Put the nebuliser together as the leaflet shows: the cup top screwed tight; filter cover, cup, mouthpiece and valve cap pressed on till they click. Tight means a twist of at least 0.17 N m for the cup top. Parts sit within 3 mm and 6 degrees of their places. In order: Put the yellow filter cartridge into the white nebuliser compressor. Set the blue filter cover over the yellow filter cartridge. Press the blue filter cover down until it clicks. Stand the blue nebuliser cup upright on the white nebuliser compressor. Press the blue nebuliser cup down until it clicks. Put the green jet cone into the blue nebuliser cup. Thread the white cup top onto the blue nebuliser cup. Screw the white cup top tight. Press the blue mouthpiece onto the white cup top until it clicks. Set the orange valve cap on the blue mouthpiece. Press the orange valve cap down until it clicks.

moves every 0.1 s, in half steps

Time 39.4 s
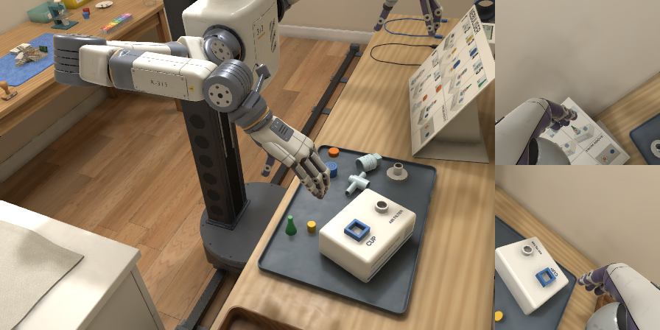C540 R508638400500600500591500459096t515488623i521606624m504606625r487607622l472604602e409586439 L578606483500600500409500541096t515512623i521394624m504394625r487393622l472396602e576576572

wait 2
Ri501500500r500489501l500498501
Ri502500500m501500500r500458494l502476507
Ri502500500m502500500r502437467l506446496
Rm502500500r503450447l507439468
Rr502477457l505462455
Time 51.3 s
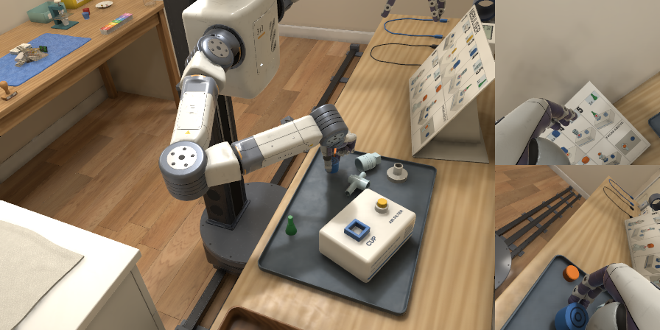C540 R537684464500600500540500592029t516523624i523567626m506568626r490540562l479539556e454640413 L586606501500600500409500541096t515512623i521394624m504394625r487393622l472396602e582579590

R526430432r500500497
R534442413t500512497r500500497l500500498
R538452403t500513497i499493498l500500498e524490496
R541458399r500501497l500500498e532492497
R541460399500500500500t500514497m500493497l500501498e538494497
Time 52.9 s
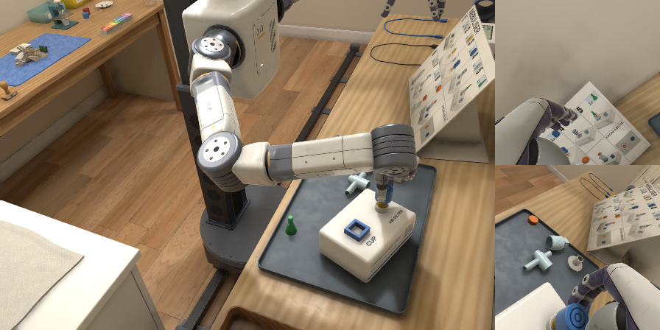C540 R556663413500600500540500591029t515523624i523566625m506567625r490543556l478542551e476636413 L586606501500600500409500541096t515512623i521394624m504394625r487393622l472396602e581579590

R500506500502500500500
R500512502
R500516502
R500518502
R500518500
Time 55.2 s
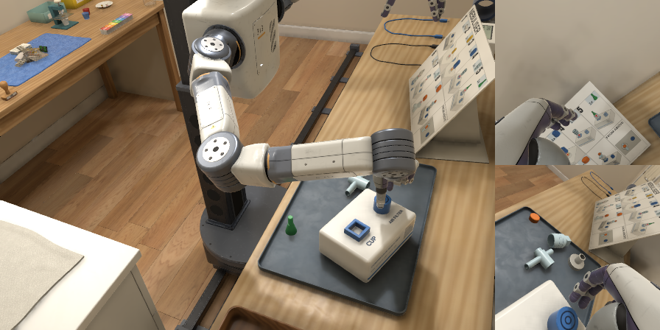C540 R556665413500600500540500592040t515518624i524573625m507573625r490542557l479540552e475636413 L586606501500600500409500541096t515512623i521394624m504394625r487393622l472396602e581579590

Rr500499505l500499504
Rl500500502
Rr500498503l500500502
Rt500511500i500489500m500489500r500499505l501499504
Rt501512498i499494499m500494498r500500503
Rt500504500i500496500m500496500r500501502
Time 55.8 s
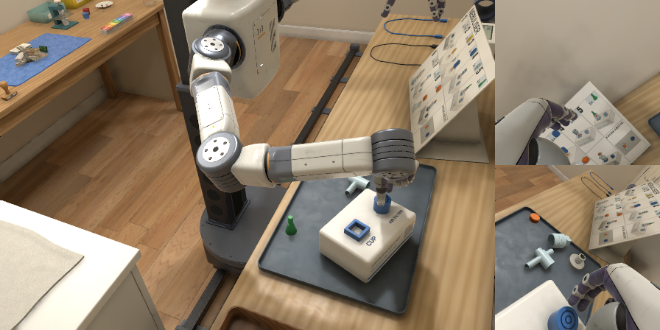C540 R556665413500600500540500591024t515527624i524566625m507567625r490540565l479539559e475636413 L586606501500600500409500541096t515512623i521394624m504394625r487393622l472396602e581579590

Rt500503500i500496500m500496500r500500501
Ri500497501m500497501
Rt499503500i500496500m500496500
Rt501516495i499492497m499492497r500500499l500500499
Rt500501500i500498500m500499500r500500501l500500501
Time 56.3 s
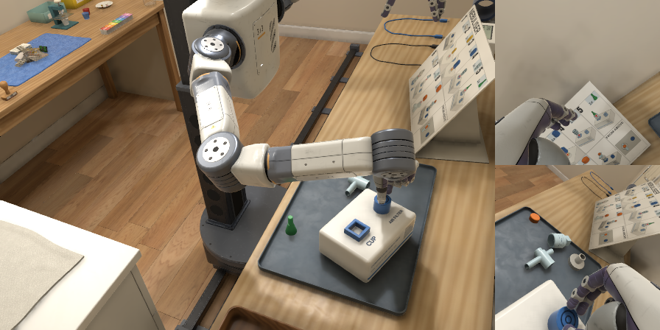C540 R556665413500600500540500592013t515533623i523561625m506562625r490540566l479539559e475636413 L586606501500600500409500541096t515512623i521394624m504394625r487393622l472396602e581579590

R500504500i500502501r500500501
R500510500i501504501r500500501l500500501
R500518498
R500524498
R500530498498500500500
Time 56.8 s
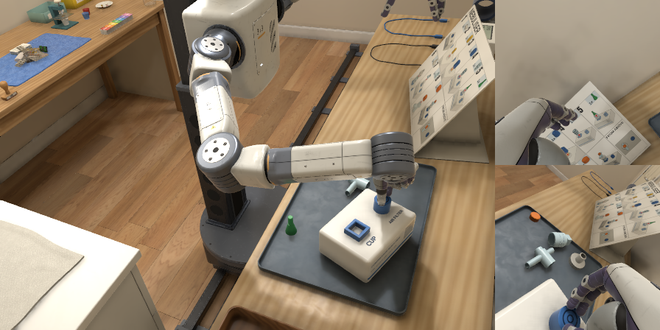C540 R556667413500600501540499591016t515531624i524562625m507562625r490540567l478539560e475637413 L586605502500600500409500541096t515512623i521394624m504394625r487393622l472396602e581579590

R500538498
R500540496i500501501
R501540494t500501500m500503501
R501534492i500503502m500504502
R501524492t500502500
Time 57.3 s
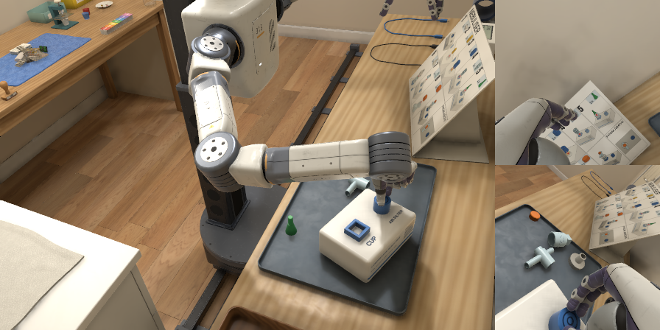C540 R556667414502600500540499591016t515529624i523560624m506561624r490540567l478539560e475637413 L585605502500600499409500541096t515512623i521394624m504394625r487393622l472396602e582579590

R501514492i501504502m500504502
R501508494t500502500i501504502
R500504496i501504502
Rm500503501
Rt500499500m500502501
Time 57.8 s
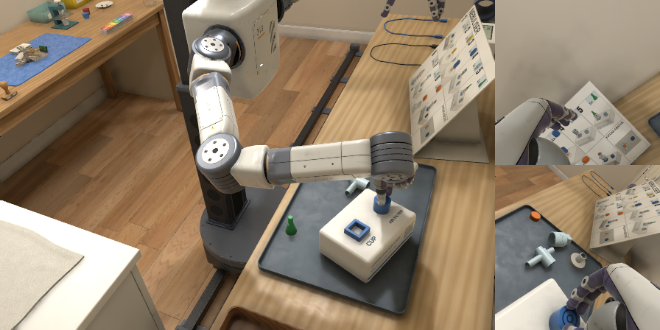C540 R556667413500600500540500591017t515531624i524563626m506564626r490540567l478539560e475637413 L586606501500600500409500541096t515512623i521394624m504394625r487393622l472396602e581579590

hold
hold
R502492500t500489500i500516500m500513500
R502478504500498500500t500477500i501531499m499528499
R502464528499488494500t500476500i500528498m499528498
R499466554495478488500i500512499m500513499
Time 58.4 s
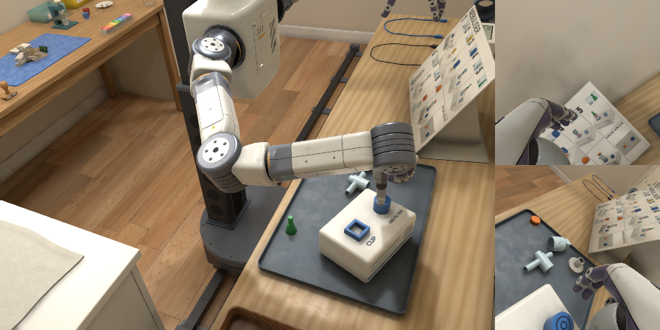C540 R556662416503600499536500593068t515509625i524592625m506591625r490540567l478539560e475636413 L586606501500600500409500541096t515512623i521394624m504394625r487393622l472396602e581579590

R500486576493470483500i499500500m501501500
R499512584495466484500e488506499
R501528586498462482500m500498500e488514501
R501532586500462482500i500499500
R499532586500464480500
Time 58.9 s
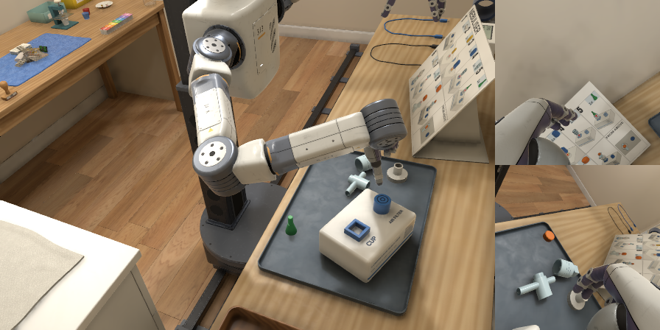C540 R557666436518598499507500600070t515504624i524589625m506589625r490540567l478539560e473638413 L586606501500600500409500541096t515512623i521394624m504394625r487393622l472396602e581579590

R499530586500464480500
R499532586502464480500
R501532586504464482500
R501532584504464482500
R501532582506464482500
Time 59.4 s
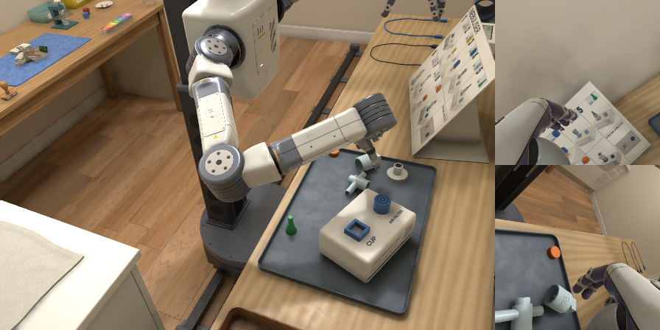C540 R557673458533594507477500597070t515504624i524589625m506589625r490540567l478539560e474645415 L586606501500600500409500541096t515512623i521394624m504394625r487393622l472396602e581579590

R502532572506466482500
R501534560505472486500e513522509
R501532538505482490500
R498528518502490496500
R500516504
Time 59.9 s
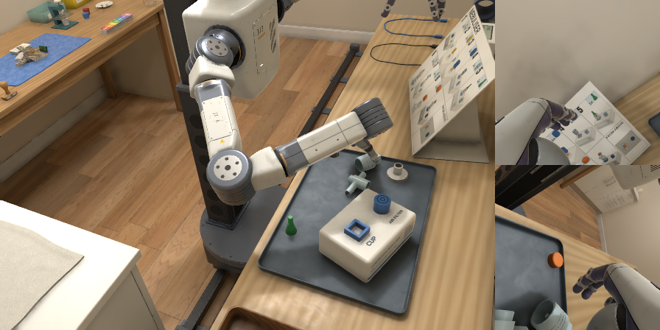C540 R558680469539591517460500592070t515504624i524589625m506589625r490540567l478539560e477650417 L586606501500600500409500541096t515512623i521394624m504394625r487393622l472396602e581579590

hold
hold
hold
R500518500t500505500i500495500m500495500
R500534498
R498542500i500495500m500495500
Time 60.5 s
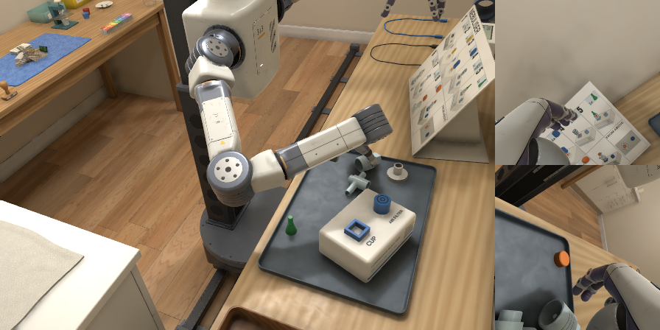C540 R558685469539591517460500592061t515508624i524584625m506585625r490540567l478539560e476652417 L586606501500600500409500541096t515512623i521394624m504394625r487393622l472396602e581579590

R500536498t500504500i500495500m500495500
R500530500t500504500i500495500m500495500
R500522500t500504500i500495500m500495500
R500514500500498500500t500504500i500495500m500495500
Rt500504500i500495500m500495500
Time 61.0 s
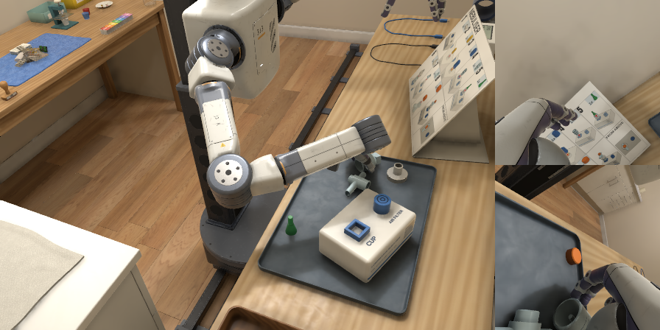C540 R558691469539591517460500591048t515514624i524577625m506577625r490540567l478539560e475654418 L586606501500600500409500541096t515512623i521394624m504394625r487393622l472396602e581579590

Rt500504500i500495500m500495500
Rt500504500i500495500m500495500
Rt500504500i500495500m500495500
Rt500504500i500495500m500495500
Rt500499500i500499500m500498500
Rt501506499i500498499r500500499l501500499
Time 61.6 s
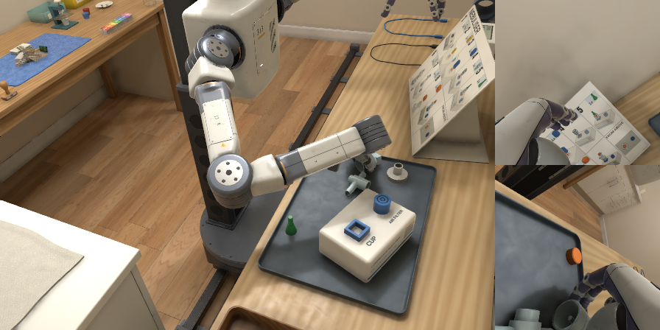C540 R558691469539591517459500591039t515517625i524571626m506571625r490540567l478539560e476654418 L586606501500600500409500541096t515512623i521394624m504394625r487393622l472396602e581579590

Rt501512498i500496499m500497499r500500497l501500497
Rt501517497i499493499m500494498
Rt501515498i499493499r500500497l501500497
Rt501515497i499491498m500492497r500500497l501501497
Rr500500497
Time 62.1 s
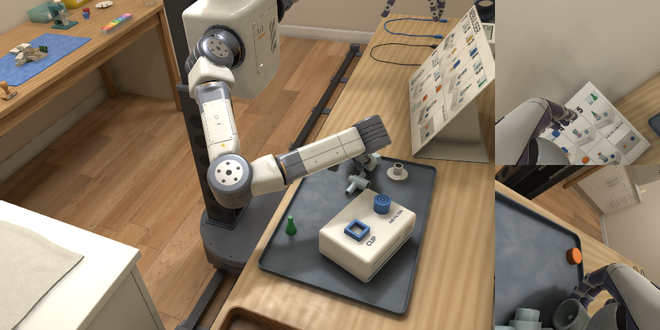C540 R558691469539591517459500591036t515519624i524571626m506571625r490540562l479539556e476654418 L586606501500600500409500541096t515512623i521394624m504394625r487393622l472396602e581579590

Rr500500497l500500498
Rm500493498r500500497l500500498
R500492500
R500478500r500501497l500501498
R498456498500504502500
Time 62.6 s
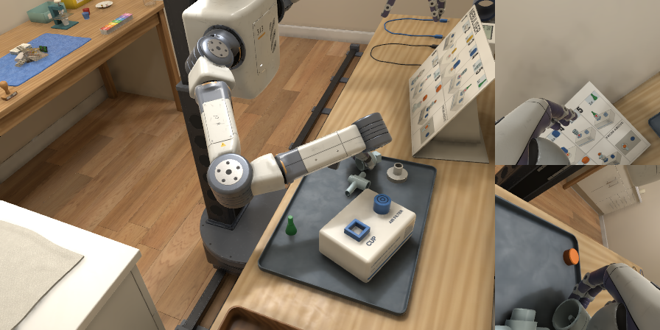C540 R558688469539591517459500591036t515519624i524570625m507570625r490540558l479540552e476654418 L586606501500600500409500541096t515512623i521394624m504394625r487393622l472396602e581579590

R497434492497512506500
R497424484497526512500r500501499l500501499
R496432480494544522500
R496446474493556530500e493458485
R497452468495562534500r499501499l500501499
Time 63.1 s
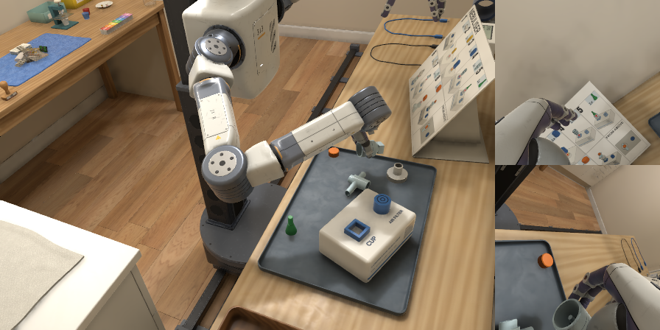C540 R556673463527596503490500599036t515519624i524570625m507570625r490541557l478541551e475646415 L586606501500600500409500541096t515512623i521394624m504394625r487393622l472396602e581579590

R495458459499564534500
R492464455503564532500
R492470449507562533500
R490474447509562531500
R491478445513562531500
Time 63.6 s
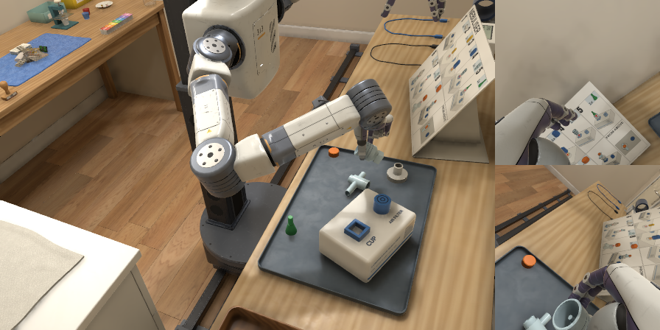C540 R553665452499600501542500591036t515519624i524570625m507570625r490542556l478542551e471639413 L586606501500600500409500541096t515512623i521394624m504394625r487393622l472396602e581579590

R491480443516562529500
R491484441518562528500
R489486439520562524500
R487488437524562522500
R485488437527562518500e448480498
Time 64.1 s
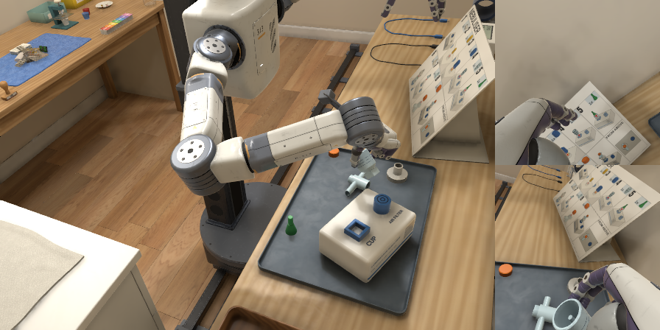C540 R550661438484596524582500557036t515519624i524570625m507570625r490542556l478542551e462636412 L586606501500600500409500541096t515512623i521394624m504394625r487393622l472396602e581579590

R485490439529562516500e444478499
R483490438529562514500
R483490438531562511500
R481490438532562507500
R479490438532562503500
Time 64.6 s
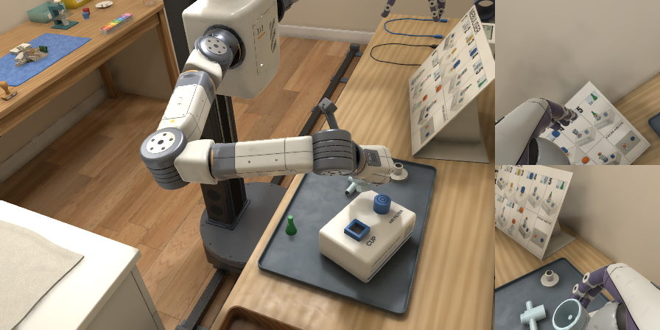C540 R547658424496584554600500508036t515519624i524570625m507570625r490542556l478542551e448630412 L586606501500600500409500541096t515512623i521394624m504394625r487393622l472396602e582579590

R479490440532562501500
R479490440532562497500
R479490442533562493500
R477492442531562489500
R477492444529562486500
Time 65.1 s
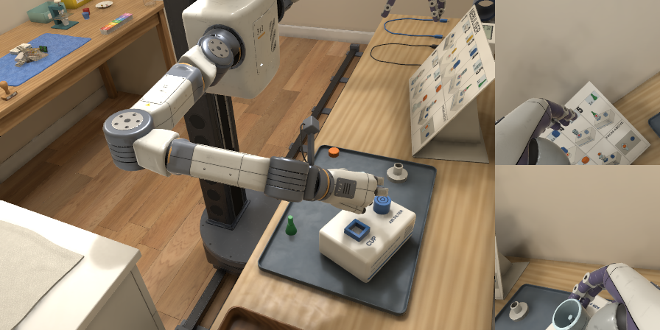C540 R543655410533566568590500457036t515519624i524570625m507570625r490542556l478542551e430620417 L586606501500600500409500541096t515512623i521394624m504394625r487393622l472396602e582579590

R476492446527562484500
R478494446526562480500e445470529
R480504452522558480500e454490526
R485514465518546481500e464510519
R488524475513536485500e475522514
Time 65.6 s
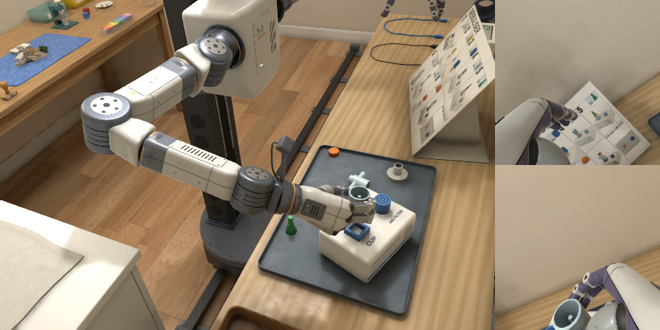C540 R539655398570546555562500421036t515519624i524570625m507570625r490542556l478542551e418614423 L586606501500600500409500541096t515512623i521394624m504394625r487393622l472396602e581579590

R493528483507524491500e481528508
R497530494e494528501
R500522498e500520498
hold
hold
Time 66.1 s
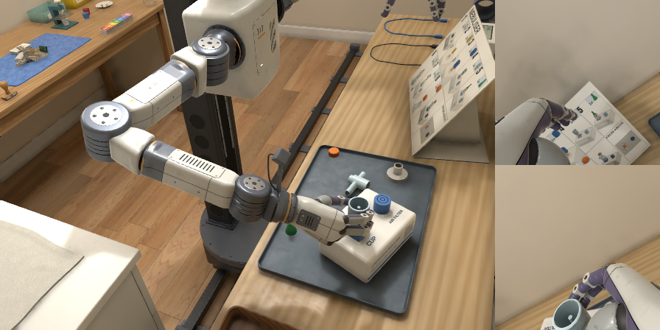C540 R539660396575543550556500417036t515519624i524570625m507570625r490542556l478542551e416619424 L586606501500600500409500541096t515512623i521394624m504394625r487393622l472396602e581579590

hold
R500500502502500500500
hold
R500500500
hold
R500506498500498502500
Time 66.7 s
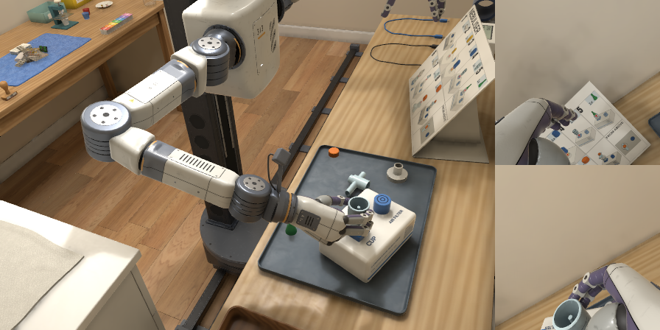C540 R539660396575542550556500417036t515519624i524570625m507570625r490542556l478542551e416619424 L586606501500600500409500541096t515512623i521394624m504394625r487393622l472396602e581579590

R502512498
R502516498
R500516500
R500518500t502515497r500501500
R500516500
